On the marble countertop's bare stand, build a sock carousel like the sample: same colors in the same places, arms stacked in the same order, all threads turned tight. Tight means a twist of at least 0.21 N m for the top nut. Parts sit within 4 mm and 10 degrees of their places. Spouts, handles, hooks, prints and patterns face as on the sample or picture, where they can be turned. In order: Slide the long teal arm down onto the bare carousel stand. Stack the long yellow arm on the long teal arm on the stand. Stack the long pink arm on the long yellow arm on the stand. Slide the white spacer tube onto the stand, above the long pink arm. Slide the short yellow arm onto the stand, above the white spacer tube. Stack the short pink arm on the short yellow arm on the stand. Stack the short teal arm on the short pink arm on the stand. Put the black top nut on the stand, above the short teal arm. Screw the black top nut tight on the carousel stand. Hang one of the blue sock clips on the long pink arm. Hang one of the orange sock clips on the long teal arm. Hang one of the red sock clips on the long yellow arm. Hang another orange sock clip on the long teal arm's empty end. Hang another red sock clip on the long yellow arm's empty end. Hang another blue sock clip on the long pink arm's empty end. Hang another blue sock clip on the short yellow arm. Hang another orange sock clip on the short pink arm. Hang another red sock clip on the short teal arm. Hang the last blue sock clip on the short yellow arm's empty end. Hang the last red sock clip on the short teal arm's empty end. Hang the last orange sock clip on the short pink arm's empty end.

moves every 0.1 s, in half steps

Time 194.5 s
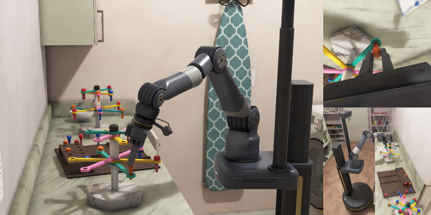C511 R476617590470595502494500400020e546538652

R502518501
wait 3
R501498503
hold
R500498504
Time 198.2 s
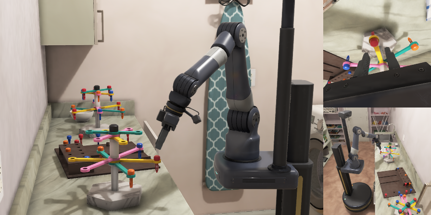C511 R498610624459591500500500400037e568516679

R499494611501496507500
R495496611499496506500
R493496610499498506500
R491498610500498509500
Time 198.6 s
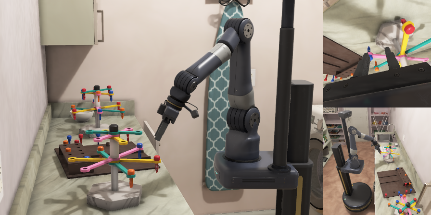C511 R497610648454589498503499400037e577512693

R487498608500496509500
R485498609501496507500
R482500610501496507500
R480502609500498509500
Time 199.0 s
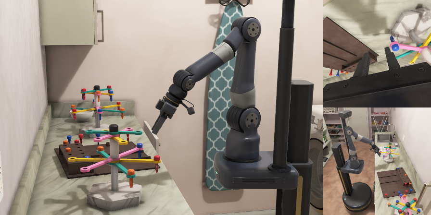C511 R493610672449586496506499400037e586512701

R480502609500498509500
R478504610500496509500
R476504610500496509500
R476506610501498507500
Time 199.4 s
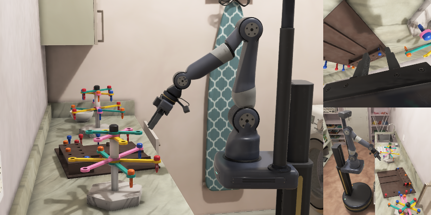C511 R488611696444583494509499400037e588512702

R476506610501498507500
R473508611500498509500
R471508610500498509500
R471510610501496507500
